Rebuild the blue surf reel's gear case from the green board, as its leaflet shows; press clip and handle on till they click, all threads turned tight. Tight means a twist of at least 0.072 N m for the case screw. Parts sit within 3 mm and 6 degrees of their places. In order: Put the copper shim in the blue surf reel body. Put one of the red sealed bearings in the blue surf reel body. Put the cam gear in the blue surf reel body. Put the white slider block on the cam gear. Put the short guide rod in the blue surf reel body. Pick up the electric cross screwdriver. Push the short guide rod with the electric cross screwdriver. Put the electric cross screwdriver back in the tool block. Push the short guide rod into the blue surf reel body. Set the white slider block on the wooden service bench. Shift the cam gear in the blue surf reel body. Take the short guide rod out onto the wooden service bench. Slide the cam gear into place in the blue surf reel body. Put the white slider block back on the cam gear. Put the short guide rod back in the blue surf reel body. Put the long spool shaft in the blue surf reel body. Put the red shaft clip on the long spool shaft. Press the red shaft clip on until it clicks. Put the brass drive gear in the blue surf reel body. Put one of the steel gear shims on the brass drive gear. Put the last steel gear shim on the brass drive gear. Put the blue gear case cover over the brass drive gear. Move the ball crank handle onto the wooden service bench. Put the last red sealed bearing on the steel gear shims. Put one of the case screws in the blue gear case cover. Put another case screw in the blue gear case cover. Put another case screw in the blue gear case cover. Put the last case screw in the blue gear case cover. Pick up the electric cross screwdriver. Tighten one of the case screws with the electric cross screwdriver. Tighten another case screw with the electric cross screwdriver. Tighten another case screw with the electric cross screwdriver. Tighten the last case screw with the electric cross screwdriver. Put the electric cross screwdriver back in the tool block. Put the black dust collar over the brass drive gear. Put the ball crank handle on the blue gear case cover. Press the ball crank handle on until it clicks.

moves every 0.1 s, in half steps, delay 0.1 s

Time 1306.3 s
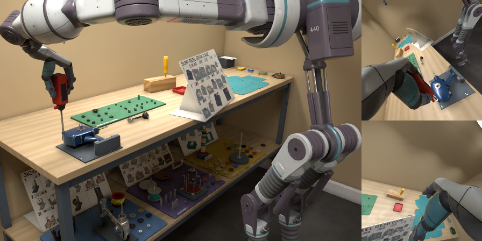C521 R540503693500600500456500590119t521486652i530630654m506630655e644497718 L395591544500600498437498423034t529471653i528414654m506418653e472509484

L500494500500472500500t487466489
L500492502500468500500
L500490502500468500500m501508498
L500488502502468500500
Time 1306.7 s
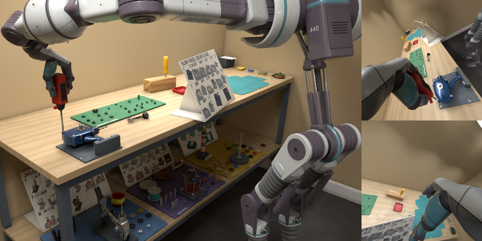C521 R540503692500600500456500590119t521486652i530630654m506630655e644497718 L395591544501600497456498410036t520471653i529415654m506415654e475507480

L500484500502470502500t498467490i500522493m501511497
L502478500500476502500
L504470499498484502500t505467490m500514495
L502464500
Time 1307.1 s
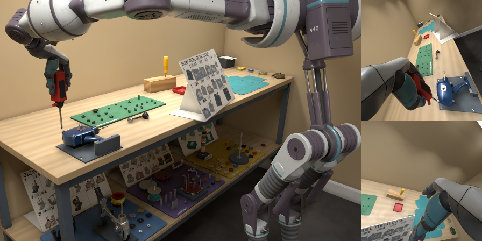C521 R540503693500600500456500590119t521486652i530630654m506630655e644497718 L395588544501600498475498403036t513471652i530417654m507412655e479504476

L503460504500504500500t507467490
L506464511502514500500
L514470522502522500500t507467490m500513496
L524478532500528500500
